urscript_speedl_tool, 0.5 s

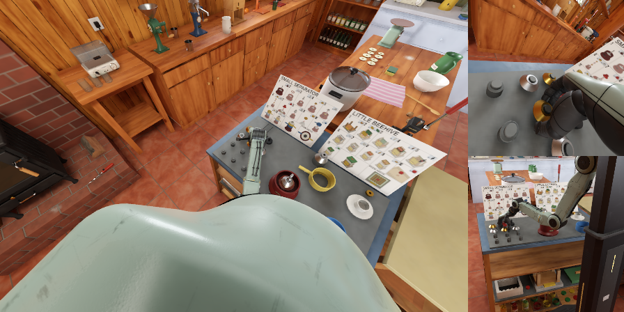R 114 819 601, 0 100 0, 14 0 99, 51, tips 20 21 149, 31 92 150, 8 91 150, -13 48 77. Base. Camera 852, 0 85 52, 100 0 0

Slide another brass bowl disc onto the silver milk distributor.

speedl(in_tool([-0.016, -0.020, -0.133, 0.01, 0.00, 0.04]), a=5)
rq_move(175)
set_thumb([0.000, 0.000, 0.000])
set_index([0.000, -0.003, -0.001])
set_middle([0.000, -0.003, -0.001])
set_ring([0.000, 0.002, -0.010])
set_base([0.000, 0.000, 0.000])
